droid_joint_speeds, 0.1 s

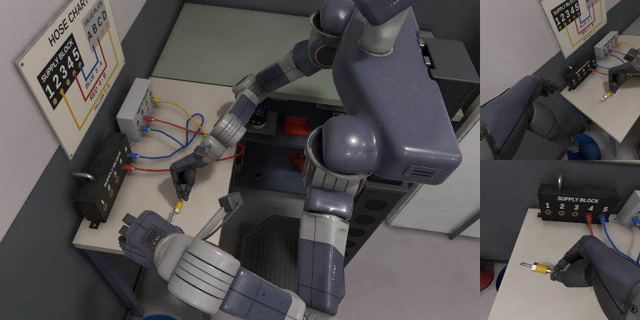R joints 3 43 -73 100 12 -85 104, 420 134 88, -1 53 -85, 96 -24 -16, 0, tips 16 37 126, 17 53 126, 7 45 62, -10 43 56, -22 42 51. L joints 84 67 -37 101 99 -104 -7, 377 369 324, 3 -27 -96, -91 40 -14, 96, tips 15 12 123, 21 -106 124, 4 -106 125, -13 -107 122, -28 -104 102. Torso joints 632. Base. Camera 236 620 909, 4 -61 -79, -99 -13 5

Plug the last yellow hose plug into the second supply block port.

[-0.28, 0.05, 0.29, -0.24, -0.02, -0.29, 0.53, 1.00, 0.000, 0.000, 0.000, 0.000, 0.000, 0.000, 0.000, 0.000, 0.000, 0.000, 0.000, 0.000, 0.000, 0.000, 0.000, 0.00, 0.01, 0.00, 0.00, 0.00, 0.00, 0.01, 0.00, 0.000, 0.000, 0.000, 0.000, 0.000, 0.000, 0.000, 0.000, 0.000, 0.000, 0.000, 0.000, 0.000, 0.000, 0.000, -0.003, 0.000, 0.000, 0.00]
